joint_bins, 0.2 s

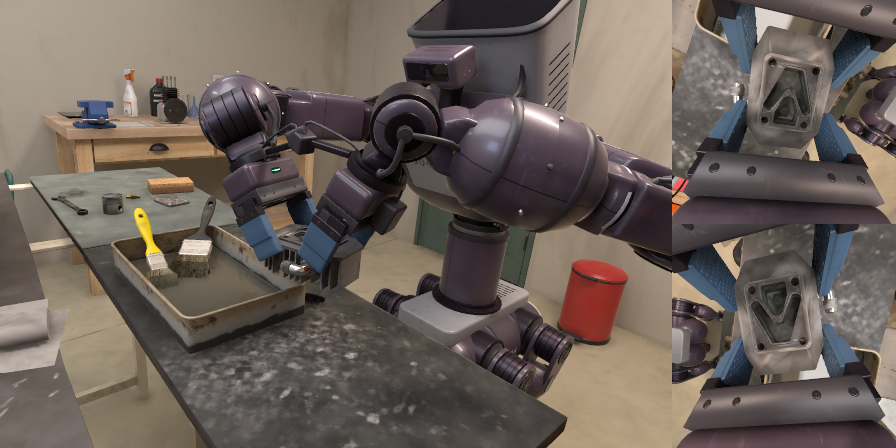R joints 127 27 -76 57 -60 72 -54, 783 167 121, -18 53 -83, 95 31 -1, 82. L joints 95 74 -40 97 100 -84 -27, 762 235 130, 12 -41 -91, -95 -30 0, 82. Torso joints 89. Camera 1104 619 326, -63 -71 -31, -76 64 7

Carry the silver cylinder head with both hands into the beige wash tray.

127 143 121 135 131 121 135 195 142 103 121 103 123 119 110 193 129
